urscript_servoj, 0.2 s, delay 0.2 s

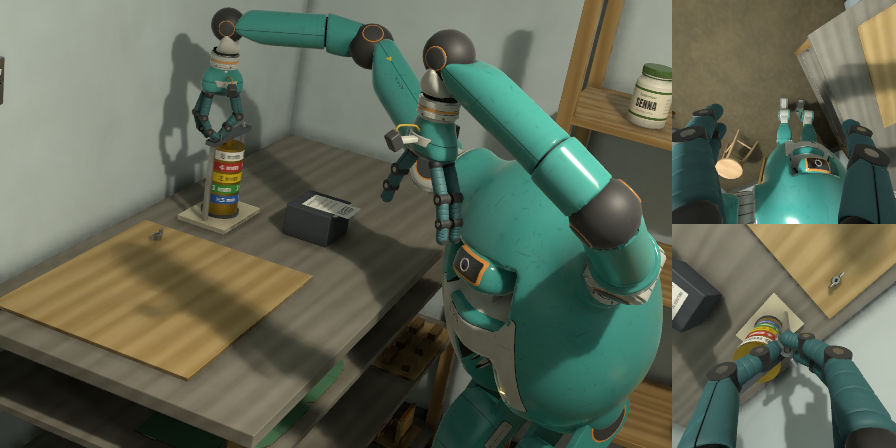R joints 52 126 -55 67 129 -85 -26, 307 -707 1021, 0 1 -100, 99 -16 0, 5, tips 0 -11 144, 12 4 145, -12 17 146. L joints 140 60 -67 90 -57 115 -18, 423 121 1205, 0 0 -100, 0 -100 0, 126, tips 0 75 145, 12 -74 147, -12 -74 147. Torso joints 411. Base. Camera 1378 1222 1774, -55 -74 -39, -83 53 15
servoj([0.9133, 2.2077, -0.9655, 1.1773, 2.2477, -1.4839, -0.4513]) # right
rq_move(246) # right
set_thumb([0.000, -0.011, 0.144]) # right
set_index([0.012, 0.004, 0.145]) # right
set_middle([-0.012, 0.017, 0.146]) # right
servoj([2.4415, 1.0475, -1.1633, 1.5722, -0.9941, 2.0048, -0.3201]) # left
rq_move(0) # left
set_thumb([0.000, 0.075, 0.145]) # left
set_index([0.012, -0.074, 0.147]) # left
set_middle([-0.012, -0.074, 0.147]) # left
set_torso([0.411])
set_base([0.000, 0.000, 0.0000])

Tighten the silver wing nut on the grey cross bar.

servoj([0.8507, 2.2218, -0.9420, 1.1724, 2.2848, -1.4659, 0.0349]) # right
rq_move(255) # right
set_thumb([0.000, 0.003, 0.137]) # right
set_index([0.012, -0.003, 0.142]) # right
set_middle([-0.012, 0.001, 0.140]) # right
servoj([2.4424, 1.0469, -1.1632, 1.5732, -0.9933, 2.0046, -0.3182]) # left
set_base([0.000, 0.000, -0.0002])
